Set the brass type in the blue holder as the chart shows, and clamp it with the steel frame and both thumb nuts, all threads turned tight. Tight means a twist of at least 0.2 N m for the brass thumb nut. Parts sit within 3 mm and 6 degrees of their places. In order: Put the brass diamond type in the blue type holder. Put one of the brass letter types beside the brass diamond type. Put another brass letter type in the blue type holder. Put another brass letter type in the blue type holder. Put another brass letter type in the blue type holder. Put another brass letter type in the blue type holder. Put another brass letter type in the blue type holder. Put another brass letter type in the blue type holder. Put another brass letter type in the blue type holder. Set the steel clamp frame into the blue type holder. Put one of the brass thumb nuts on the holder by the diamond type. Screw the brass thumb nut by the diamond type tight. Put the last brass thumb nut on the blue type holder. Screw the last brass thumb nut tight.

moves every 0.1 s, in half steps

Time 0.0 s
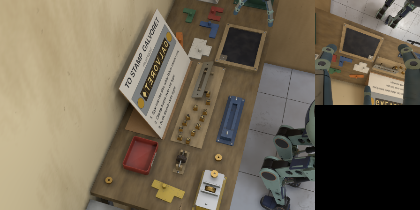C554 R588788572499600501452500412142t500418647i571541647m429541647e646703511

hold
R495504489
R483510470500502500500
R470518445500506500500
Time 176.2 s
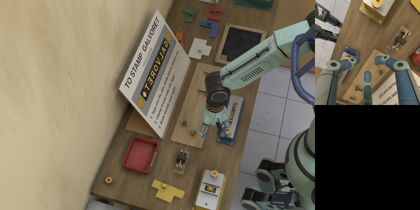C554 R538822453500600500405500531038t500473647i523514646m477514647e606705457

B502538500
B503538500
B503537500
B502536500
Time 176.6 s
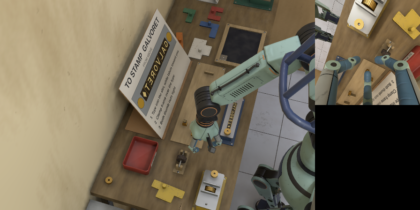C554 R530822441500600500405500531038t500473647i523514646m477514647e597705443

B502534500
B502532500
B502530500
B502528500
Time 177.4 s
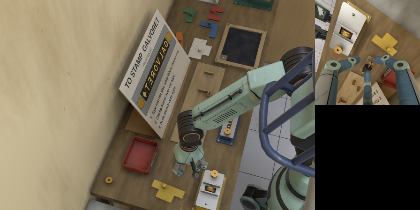C554 R516822418500600500405500531038t500473647i523514646m477514647e584705423

B501514500
B501511500
B501508500
B500504500
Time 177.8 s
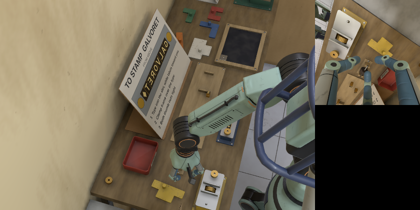C554 R513822414500600500405500531038t500473647i523514646m477514647e582705418

hold
hold
hold
hold
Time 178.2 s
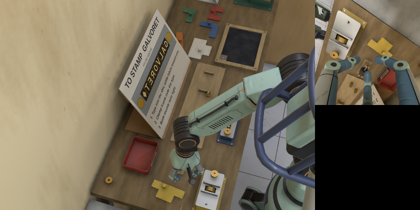C554 R513822414500600500405500531038t500473647i523514646m477514647e582705418

R481506501
R458512503
R428520506501500502500
R404526508501502504500
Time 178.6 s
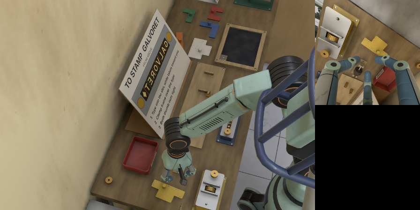C554 R504824414500600500405500531038t500473647i523514646m477514647e573708418

R393530509501502504500
R388532510501500504500
R388532510502500506500
R387532511
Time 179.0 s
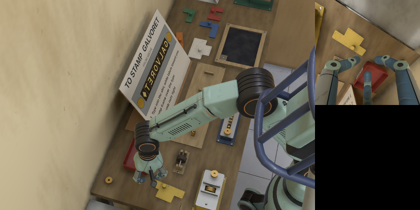C554 R484830416498600501405498532038t500473647i523514646m477514647e555720418

R388532510
R389534511
R407532511
R427528509
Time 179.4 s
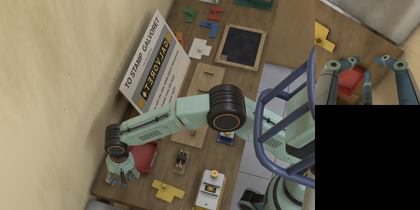C554 R458837418497600501405497532038t500473647i523514646m477514647e538737418

R445522506
R459516505
R471512504
R478510504
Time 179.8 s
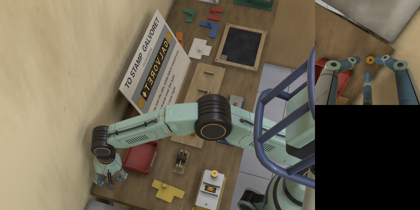C554 R449841419497600501405497532038t500473647i523514646m477514647e532747418

R488504504
R497502502
hold
hold
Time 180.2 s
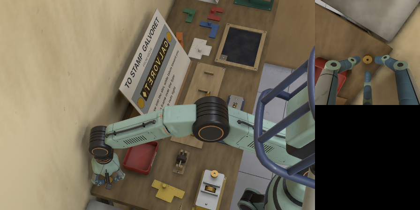C554 R447842420496600501405496532038t500473647i523514646m477514647e531748418

R497516500
R497532500499502498500
R498534501
R500526500
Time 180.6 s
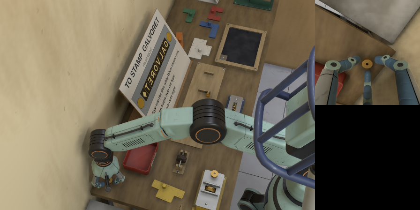C554 R447847420497600501406497533038t500473647i523514646m477514647e529752418

R500514500
hold
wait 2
Rt500506500i491495500m504497500
hold
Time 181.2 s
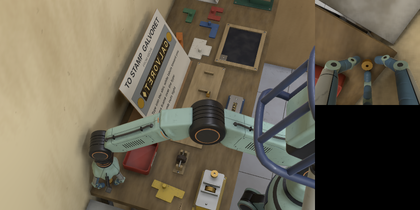C554 R447849420497600501406497533036t500474647i522513647m477514647e529752418

Rt500506500i496497500m505497500
Rt500505500i497498500m505497500
Rt500504500m505497500
Rt500508496i490494495m509495495
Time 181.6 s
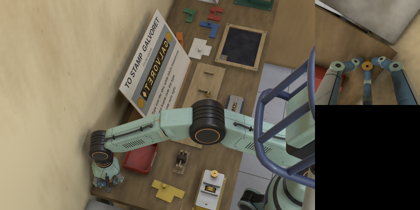C554 R447849420497600501406497533023t500481647i517510647m482510647e529752418

Rt500514492i481489489m517490489
Rt500514492m517490489
Rt500512494i484491491m515491492
hold
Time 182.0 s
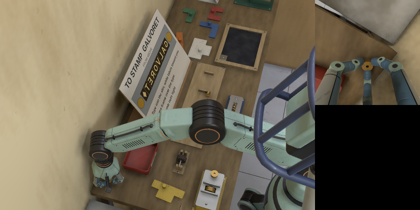C554 R447849420497600501406497533019t500482646i515509646m484509646e529752418

Rt500510495i485492492m513492493
hold
hold
R500478500i486491492
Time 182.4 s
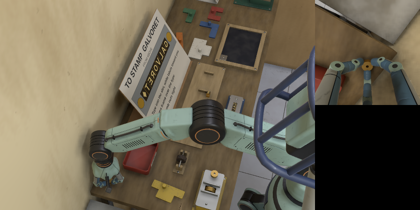C554 R447849420497600501406497533020t500482646i515509646m484509646e529752418

R503452500
R516422501
R535412504
R577436511t500512495i484491491m515492492
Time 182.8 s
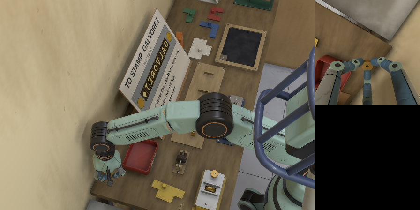C554 R449837420497600501406497533020t500482646i515508646m484509646e534742418

R621474516
R637496519
R639498517500496497500t500514494i482489490m517491491
R638500523500486497500t500515493i481488488m518490490
